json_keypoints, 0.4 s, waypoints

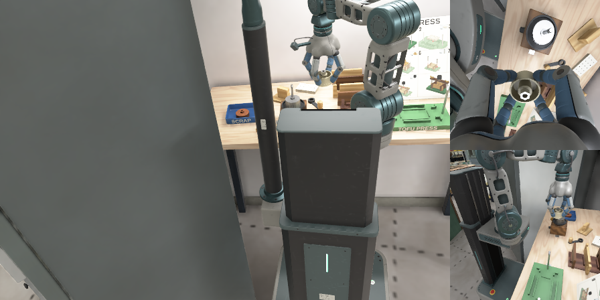R 368 39 204, 0 0 -100, 92 -40 0, 51, tips 0 -34 157, 34 0 157, 0 36 157, -36 0 157. Base. Camera -867 -30 891, 73 29 -62, 24 -96 -17
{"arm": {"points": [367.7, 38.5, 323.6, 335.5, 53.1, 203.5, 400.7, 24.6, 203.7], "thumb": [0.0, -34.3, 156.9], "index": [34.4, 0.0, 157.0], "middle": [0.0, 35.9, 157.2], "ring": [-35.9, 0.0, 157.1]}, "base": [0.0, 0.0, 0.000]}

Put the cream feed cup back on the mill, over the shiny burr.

{"arm": {"points": [373.4, 126.3, 341.6, 346.4, 133.6, 221.5, 401.0, 119.4, 221.6], "thumb": [0.0, -20.8, 152.0], "index": [13.9, 0.0, 148.7], "middle": [0.0, 13.4, 148.4], "ring": [-13.7, 0.0, 148.3]}, "base": [0.1, 0.0, 0.001]}
